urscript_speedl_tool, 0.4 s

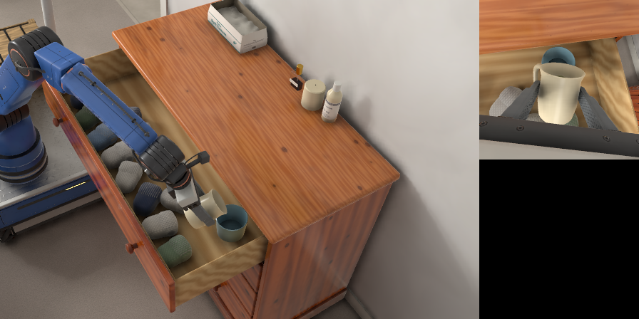R -3 1284 938, 41 90 11, 26 0 -97, 77. Camera 1427, 5 75 66, 100 -7 0

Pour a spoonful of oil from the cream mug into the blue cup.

speedl(in_tool([0.001, -0.001, 0.001, 0.00, 0.00, 0.00]), a=5)
rq_move(121)
